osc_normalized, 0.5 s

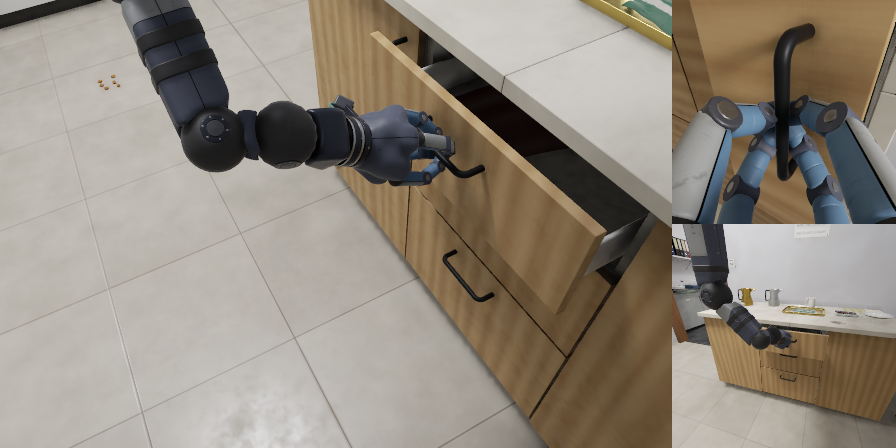R 293 -138 714, 87 0 -50, 36 -70 61, 0, tips 0 -9 144, 5 -2 144, -2 5 145, -5 0 144. Base. Camera -52 -560 1204, 25 59 -77, 89 -46 -6

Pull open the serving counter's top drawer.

[-0.061, -0.005, 0.000, -0.002, 0.047, -0.001, 1.00, 0.000, 0.000, 0.000, 0.000, 0.000, 0.000, 0.000, 0.000, 0.000, 0.000, 0.000, 0.000, 0.002, 0.000, 0.000]
